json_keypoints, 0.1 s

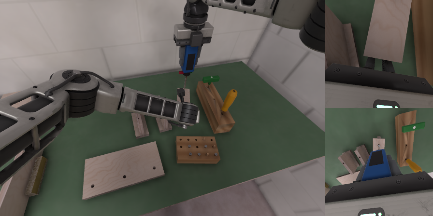R 575 -91 258, 1 -1 -100, 17 -98 1, 42. L 487 -83 37, 57 -6 -82, -10 -99 0, 17. Base. Head 0 50. Camera 114 1 536, 65 0 -76, 1 -100 0
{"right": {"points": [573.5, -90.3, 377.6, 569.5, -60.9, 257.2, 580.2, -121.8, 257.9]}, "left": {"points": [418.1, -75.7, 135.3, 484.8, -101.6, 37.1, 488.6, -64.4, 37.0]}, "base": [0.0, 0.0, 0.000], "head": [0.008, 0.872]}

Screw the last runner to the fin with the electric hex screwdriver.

{"right": {"points": [574.3, -91.3, 354.1, 571.0, -65.8, 234.1, 578.8, -117.1, 234.2]}, "left": {"points": [418.0, -77.3, 135.3, 485.8, -94.0, 37.2, 487.6, -73.8, 37.1]}, "base": [-0.1, -0.1, 0.000], "head": [0.010, 0.872]}
